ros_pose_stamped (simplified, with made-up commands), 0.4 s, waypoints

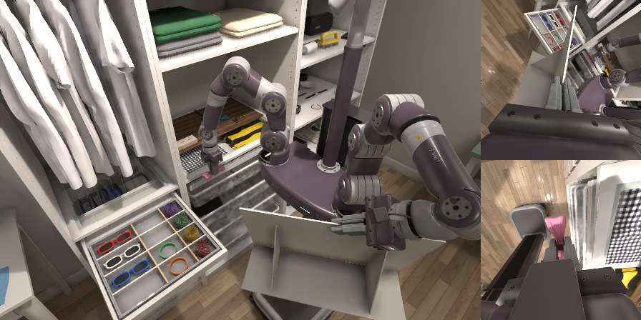R 237 -385 127, -3 0 -100, 4 -100 0, 16. L 328 285 461, 23 -72 -65, -70 -59 40, 7. Base. Camera 717 458 959, -47 -62 -63, -78 62 -4
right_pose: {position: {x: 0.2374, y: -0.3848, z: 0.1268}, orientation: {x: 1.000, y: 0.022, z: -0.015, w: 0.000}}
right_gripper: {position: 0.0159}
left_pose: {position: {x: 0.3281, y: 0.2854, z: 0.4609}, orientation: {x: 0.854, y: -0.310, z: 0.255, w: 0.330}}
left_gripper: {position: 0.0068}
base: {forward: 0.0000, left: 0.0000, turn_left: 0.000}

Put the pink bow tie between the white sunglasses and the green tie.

right_pose: {position: {x: 0.3868, y: -0.3521, z: 0.1116}, orientation: {x: 1.000, y: 0.014, z: -0.006, w: -0.003}}
right_gripper: {position: 0.0115}
left_pose: {position: {x: 0.3285, y: 0.2857, z: 0.4614}, orientation: {x: 0.854, y: -0.310, z: 0.255, w: 0.331}}
left_gripper: {position: 0.0000}
base: {forward: 0.0001, left: 0.0001, turn_left: 0.000}
